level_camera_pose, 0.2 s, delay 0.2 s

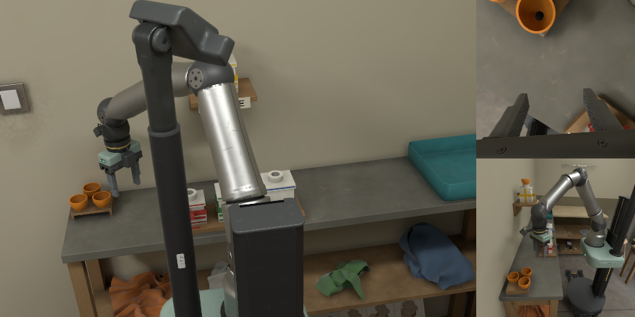R -354 817 1338, 1 100 0, 63 0 77, 66. Base. Camera 936, -3 49 87, 100 6 0
R412704585501600500563500577066 B500500500

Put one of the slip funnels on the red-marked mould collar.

R393708594501600500560500580066
